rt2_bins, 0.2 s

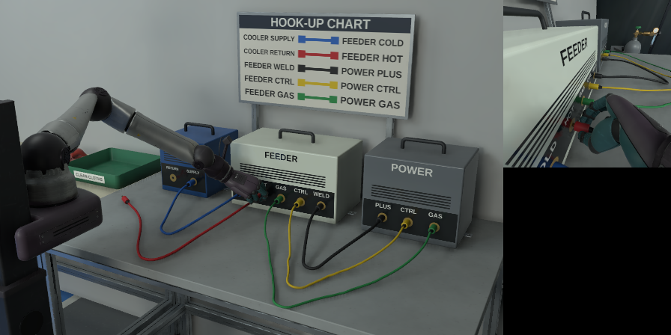R 683 -228 878, 61 0 -79, 0 -100 0, 12, tips 15 33 124, 25 59 125, 10 59 125, -10 40 61, -21 39 56. Base. Camera -820 -1113 1547, 81 49 -31, 51 -86 -2

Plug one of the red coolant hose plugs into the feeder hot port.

0 128 128 127 129 129 128 255 128 128 128 128 129 129 128 128 128 128 128 127 128 128 127 128 128 128
